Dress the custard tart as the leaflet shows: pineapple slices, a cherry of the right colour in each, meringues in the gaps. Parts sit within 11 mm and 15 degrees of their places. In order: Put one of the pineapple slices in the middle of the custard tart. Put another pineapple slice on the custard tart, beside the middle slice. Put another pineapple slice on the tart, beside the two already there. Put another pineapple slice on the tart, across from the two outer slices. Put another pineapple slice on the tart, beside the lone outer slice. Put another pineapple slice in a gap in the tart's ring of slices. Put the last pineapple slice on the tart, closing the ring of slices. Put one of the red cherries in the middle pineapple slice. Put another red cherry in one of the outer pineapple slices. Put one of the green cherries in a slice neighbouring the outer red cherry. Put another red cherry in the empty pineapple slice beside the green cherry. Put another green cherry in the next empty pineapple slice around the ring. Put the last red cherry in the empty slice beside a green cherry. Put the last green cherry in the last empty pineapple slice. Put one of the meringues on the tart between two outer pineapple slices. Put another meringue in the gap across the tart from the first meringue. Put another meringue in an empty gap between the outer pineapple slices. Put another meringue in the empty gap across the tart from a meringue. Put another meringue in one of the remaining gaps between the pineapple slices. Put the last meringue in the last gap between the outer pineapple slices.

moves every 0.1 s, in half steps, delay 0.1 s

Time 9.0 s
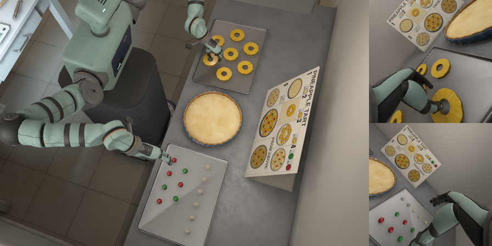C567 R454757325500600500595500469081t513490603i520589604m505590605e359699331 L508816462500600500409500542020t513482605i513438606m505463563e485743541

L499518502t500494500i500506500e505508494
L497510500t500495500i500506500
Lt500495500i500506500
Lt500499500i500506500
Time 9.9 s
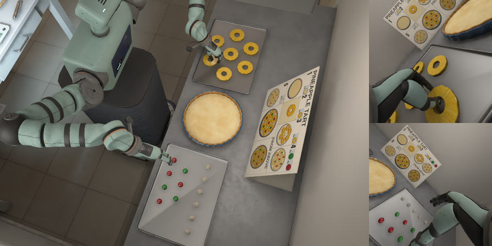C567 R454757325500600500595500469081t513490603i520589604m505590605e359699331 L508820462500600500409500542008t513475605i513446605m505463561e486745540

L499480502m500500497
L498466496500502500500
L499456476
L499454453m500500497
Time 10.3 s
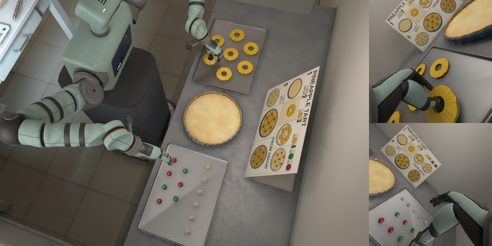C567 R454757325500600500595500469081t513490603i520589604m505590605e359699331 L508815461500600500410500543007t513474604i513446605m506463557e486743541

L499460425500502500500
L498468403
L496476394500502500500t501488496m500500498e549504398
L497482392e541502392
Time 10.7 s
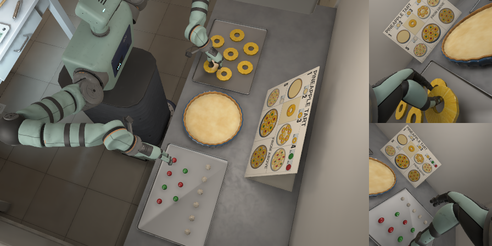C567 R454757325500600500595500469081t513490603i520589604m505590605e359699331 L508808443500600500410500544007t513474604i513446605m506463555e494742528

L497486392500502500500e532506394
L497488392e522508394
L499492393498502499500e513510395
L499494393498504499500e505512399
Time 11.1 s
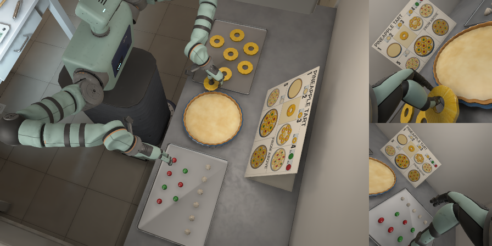C567 R454757324500600500595500469081t513490603i520589604m505590605e359699331 L508806419499600501411499545007t513474604i513446605m506463554e501743504

L499498393e497516399
L499502396e488516400
L499506406497502497500
L499510422
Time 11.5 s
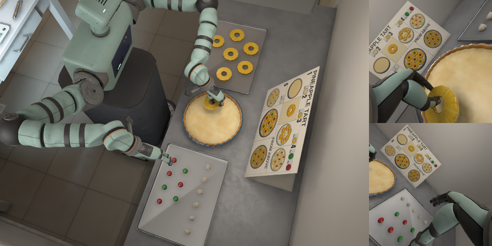C567 R454757324500600500595500469081t513490603i520589604m505590605e359699331 L508806395499600501412499547007t513474604i513446605m506463554e500745481

L499514445
L499514466497502500500
L501508486
hold
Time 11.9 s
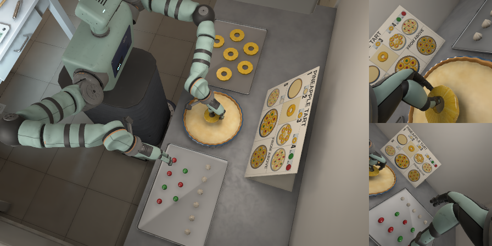C567 R454757324500600500595500469081t513490603i520589604m505590605e359699331 L508810384499600501412499548007t513474604i513446605m506463554e497749469

hold
L499498504
hold
hold
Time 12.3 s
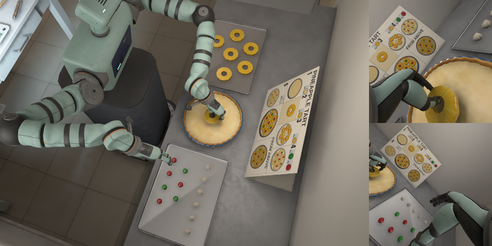C567 R454757324500600500595500469081t513490603i520589604m505590605e359699331 L508810384499600500412499548007t513474604i513446605m506463554e497750468

hold
L501496506
hold
hold
L499498502
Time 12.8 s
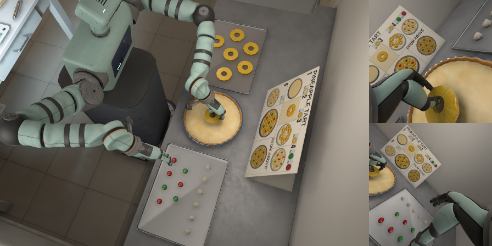C567 R454757324500600500595500469081t513490603i520589604m505590605e359699331 L508810384499600500412500548007t513474604i513446605m506463554e497750469

hold
L497504503
L497516503
L499522504
L500520503500500497500
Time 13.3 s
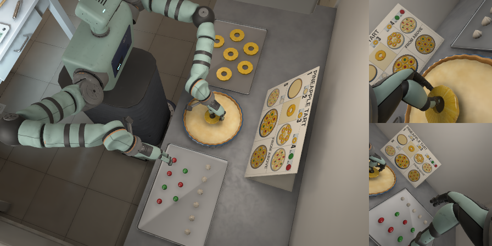C567 R454757324500600500595500469081t513490603i520589604m505590605e359699331 L508813384499600500412499548007t513474604i513446605m506463554e496751469

L499512502
hold
hold
hold
hold
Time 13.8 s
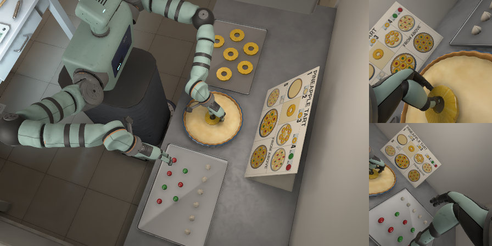C567 R454757324500600500595500469081t513490603i520589604m505590605e359699331 L508816384501600500412500548007t513474604i513446605m506463554e496754468

L499498502t500491497i502510497m500499499
Lt500497499i501503499m500500499
L497498503t500501500i500499500m500501500
Lt500501500m500501501
Lt500502500i499498500
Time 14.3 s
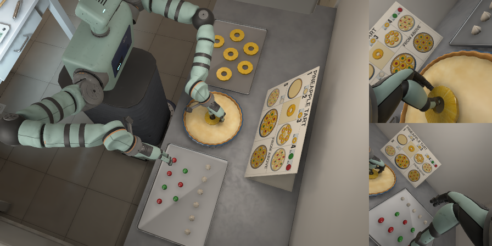C567 R454757324500600500595500469081t513490603i520589604m505590605e359699331 L508816384501600500412501548009t512475604i513446605m506463553e496754468

L499496502i500498500
L499482502t501506500i500494500m500500501
L501466506t500509500i500491500m500500505
L508458525500498500500t500508500i500493500
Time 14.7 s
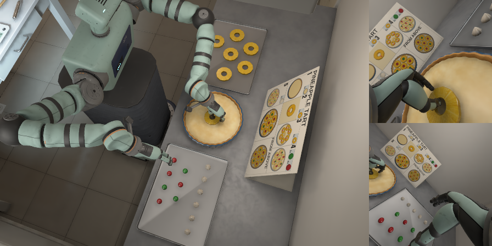C567 R454757324500600500595500469081t513490603i520589604m505590605e359699331 L508814384501600500412500548014t513479604i513441605m506463554e496753468

L519460549500494500500m500500505
L528470574500494500500m500500504e520474565
L537482591502494501500m500500504e518478579
L539490598502492501500e513486588
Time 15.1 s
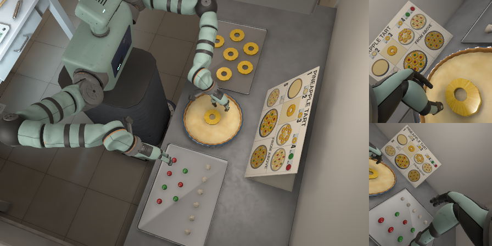C567 R454757324500600500595500469081t513490603i520589604m505590605e359699331 L513807396501600500411501545023t512485604i513436605m506464560e500748478

L539496598500492500500e508492589
L539498598500492500500
L540502600502492501500
L539504598502492501500
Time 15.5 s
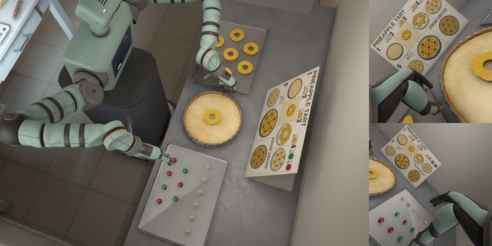C567 R454757324500600500595500469081t513490603i520589604m505590605e359699331 L521806415501600499408501540024t512486604i513436605m506464562e501745498

L539508598502492501500
L539510598502492501500
L537512594500492500500
L534516585500494500500e479496558
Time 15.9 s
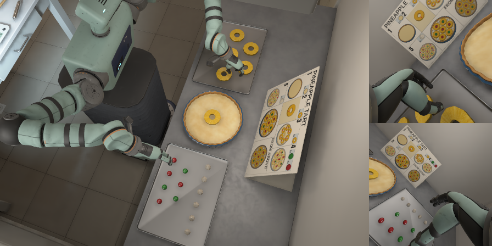C567 R454757325500600500595500469081t513490603i520589604m505590605e359699331 L531809439500600500406500534024t512486604i513436605m506464562e498745516

L529518572500494500500
L520518552
L510518532
L504510514501498498500
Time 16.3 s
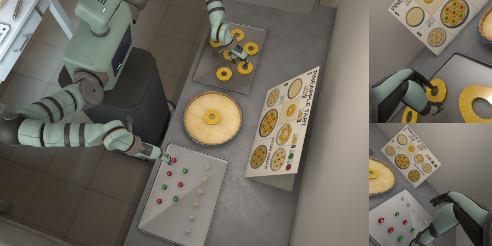C567 R454757325500600500595500469081t513490603i520589604m505590605e359699331 L537813452500600499405500531024t512486604i513436605m506464562e494745527

L501502506
hold
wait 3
L498496499
L497496497
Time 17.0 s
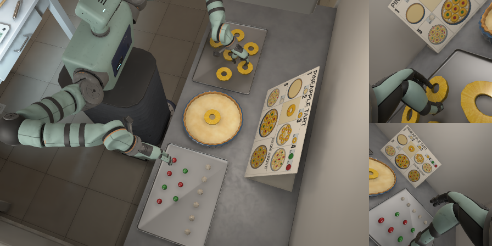C567 R454757325500600500595500469081t513490603i520589604m505590605e359699331 L537814453500600500405500530024t512486604i513436605m506464562e493745528

hold
hold
hold
L499510502t501495500i500505500
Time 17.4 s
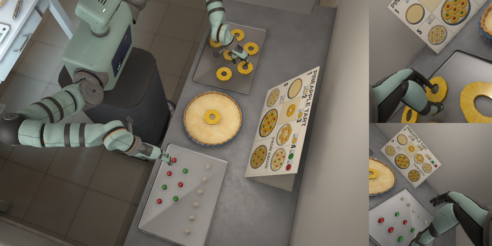C567 R454757325500600500595500469081t513490603i520589604m505590605e359699331 L537814453500600500405500530024t512486604i513436605m506464562e494745528

L500522500
L500524500t500495500i500505500
L499518502t500496500i500505500
L499508502500500500500t500496500i500505500
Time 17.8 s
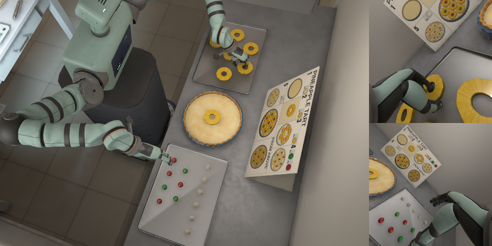C567 R454757325500600500595500469081t513490603i520589604m505590605e359699331 L537819453500600500405500530017t513481604i513441605m506464562e494748527

Lt500496500i500505500
Lt500496500i500505500
Lt500496500i500506500
Lt500498500i500501500
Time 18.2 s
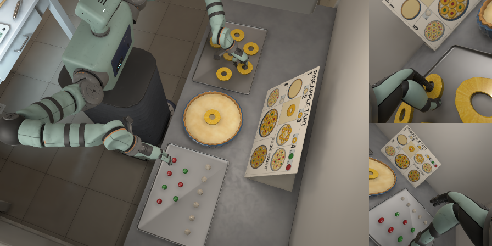C567 R454757325500600500595500469081t513490603i520589604m505590605e359699331 L537820453500600500405500530011t513477605i513445606m506464562e494749527

Lt500496499i501505498m499500499
Lt501492498i502509497m500500498
L497496500t501488497i502513496m500500497
L497480500
L497464497t501488496m500500497
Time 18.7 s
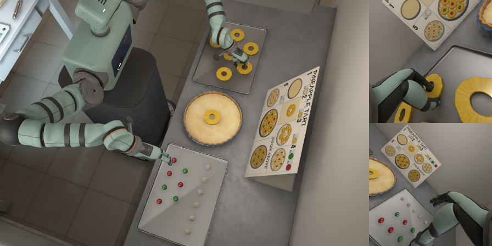C567 R454757325500600500595500469081t513490603i520589604m505590605e359699331 L537819453500600500405500530008t513476604i513448605m506463560e494749527

L492456481500498500500
L484456459500496500500m500500497
L476462431500494500500e524486442
L468470412500494500500
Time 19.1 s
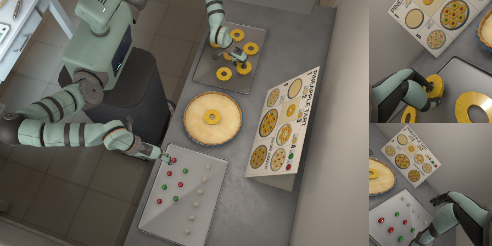C567 R454757325500600500595500469081t513490603i520589604m505590605e359699331 L535811446500600500404500528008t513475604i513448605m506463557e495745524

L466476405500494500500t501489497i502512496m500500497
L466482405500494500500
L466486405500494500500
L464488404500494500500
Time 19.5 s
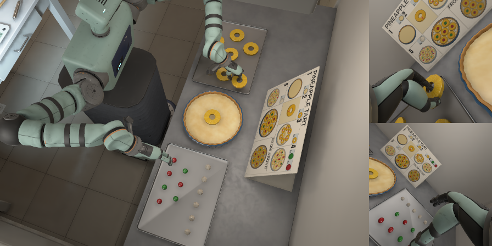C567 R454757324500600500595500469081t513490603i520589604m505590605e359699331 L528807425500600500403500523008t513475604i513448605m506463554e501744506

L464490404498494499500m500499499
L466492405498494499500e492500398
L465494407500494500500e485500398
L465496407498494499500e478506400
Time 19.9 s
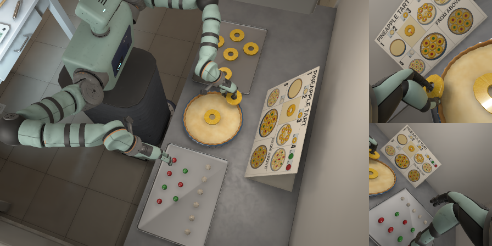C567 R454757324500600500595500469081t513490603i520589604m505590605e359699331 L521806404500600501402499518008t513475604i513448605m506462553e501745484

L466500405498494499500
L466502408498494499500
L469506418498494499500
L474508430
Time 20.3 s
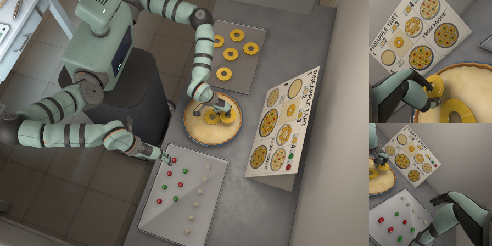C567 R454757324500600500595500469081t513490603i520589604m505590605e359699331 L513807383499600501401499513008t513475604i513448605m506462553e494747462

L481512451498498499500
L487514471498498499500
L496508489
L498500499
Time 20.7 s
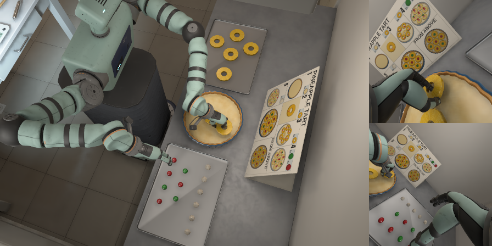C567 R454757324500600500595500469081t513490603i520589604m505590605e359699331 L510810373500600501401499511008t513475604i513448605m506462553e486750450

hold
L500496503498500499500
hold
L499498504
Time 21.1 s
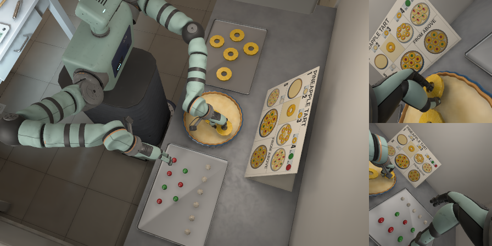C567 R454757324500600500595500469081t513490603i520589604m505590605e359699331 L510810372500600500401500511008t513475604i513448605m506462553e486751449

L500510503
L500522503
L499522502
L499516502
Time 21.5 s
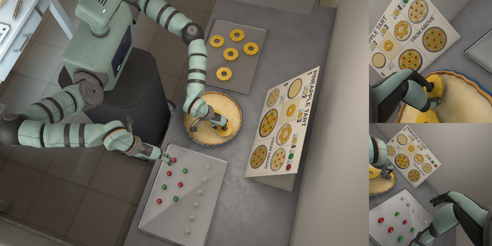C567 R454757324500600500595500469081t513490603i520589604m505590605e359699331 L510814372500600500401500511008t513475604i513448605m506462553e486752449

L497506503
L497500503
hold
hold
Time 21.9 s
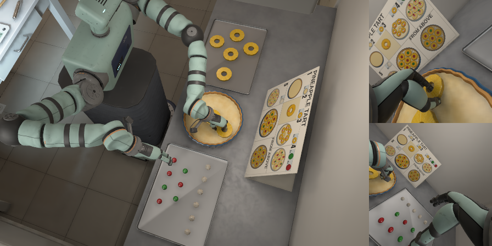C567 R454757324500600500595500469081t513490603i520589604m505590605e359699331 L510816372500600500401500511008t513475604i513448605m506462553e485754449

hold
hold
L499496504
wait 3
Lt500494499i501506499
L499498502t499500500i500501500
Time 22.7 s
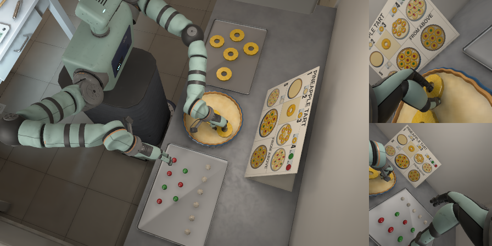C567 R454757324500600500595500469081t513490603i520589604m505590605e359699331 L510816373500600500401500511008t513476604i513448605m506462553e485754449

Lt500501500i500499500
Lt500501500i500498500
L499498504t500502500i500498500
L499494504t500502500i500497500
